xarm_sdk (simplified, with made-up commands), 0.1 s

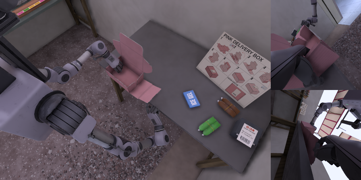R 411 -401 825, 98 19 -4, -15 85 51, 0, tips 32 78 94, 26 110 121, 5 40 64, -11 37 58, -27 36 54. L 542 8 820, 24 -4 -97, 28 96 3, 54, tips 15 -12 124, 24 -81 125, 5 -80 125, -13 -75 122, -34 -76 110. Base. Camera 27 -536 1810, 38 28 -88, 50 -86 -6
right.set_servo_cartesian([411.1, -400.6, 824.9, 94.3, 59.0, 104.7])
right.set_gripper_position(0)
right.move_thumb(32.5, 78.1, 94.3)
right.move_index(26.5, 110.1, 121.2)
right.move_middle(5.0, 40.1, 63.9)
right.move_ring(-11.2, 37.1, 58.2)
right.move_little(-26.8, 36.2, 54.3)
left.set_servo_cartesian([541.7, 7.7, 820.4, 178.2, 14.0, 163.4])
left.set_gripper_position(476)
left.move_thumb(14.7, -11.8, 124.1)
left.move_index(23.6, -80.6, 124.8)
left.move_middle(5.0, -80.4, 125.0)
left.move_ring(-13.2, -74.7, 121.7)
left.move_little(-34.0, -75.6, 109.7)
base.move(0.0, 0.0, 0.0)

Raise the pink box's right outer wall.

right.set_servo_cartesian([418.1, -388.3, 843.8, 100.1, 52.7, 116.1])
right.move_thumb(32.4, 78.2, 94.1)
right.move_index(26.6, 110.5, 121.2)
right.move_middle(5.0, 40.7, 63.6)
right.move_ring(-11.2, 37.1, 58.3)
right.move_little(-26.6, 36.2, 54.3)
left.set_servo_cartesian([539.9, 10.7, 807.7, 176.0, 14.0, 163.3])
left.set_gripper_position(469)
left.move_thumb(14.8, -12.4, 124.2)
left.move_index(23.5, -79.4, 125.7)
left.move_middle(5.0, -80.1, 125.0)
left.move_ring(-13.6, -75.3, 121.7)
left.move_little(-33.8, -75.8, 109.7)
base.move(-0.1, 0.1, 0.0)
